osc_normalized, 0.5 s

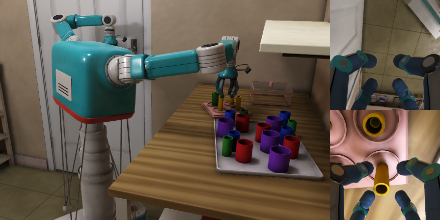R 462 -394 95, 0 0 -100, -97 -23 0, 41, tips 0 -27 123, 27 0 123, 0 27 123, -27 0 123. L 302 385 161, -1 0 -100, 0 -100 0, 31, tips 0 23 123, 22 0 123, 0 -22 123, -22 0 123. Base. Camera -526 -1283 474, 56 76 -33, 81 -59 1

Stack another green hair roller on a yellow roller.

[-0.185, -0.652, -0.057, 0.007, 0.000, -0.161, 0.34, 0.000, 0.000, 0.000, 0.000, 0.000, 0.000, 0.000, 0.000, 0.000, 0.000, 0.000, 0.000, 0.000, 0.000, 0.000, 0.000, 0.000, 0.000, 0.49, 0.000, 0.000, 0.000, 0.000, 0.000, 0.000, 0.000, 0.000, 0.000, 0.000, 0.000, 0.000, 0.000, 0.000, 0.000]
